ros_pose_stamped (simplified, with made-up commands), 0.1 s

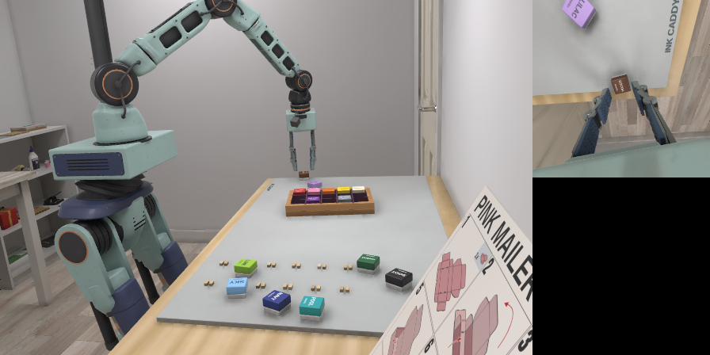R 427 427 63, -3 12 -99, -98 -22 0, 44. Base. Camera 706 -1052 401, -26 93 -24, 97 25 -8
pose: {position: {x: 0.4270, y: 0.4271, z: 0.0632}, orientation: {x: -0.779, y: 0.623, z: 0.047, w: 0.039}}
gripper: {position: 0.0441}
base: {forward: 0.0000, left: 0.0000, turn_left: 0.000}

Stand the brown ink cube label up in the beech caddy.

pose: {position: {x: 0.4257, y: 0.4246, z: 0.0523}, orientation: {x: -0.777, y: 0.627, z: 0.043, w: 0.037}}
base: {forward: 0.0000, left: -0.0001, turn_left: 0.000}
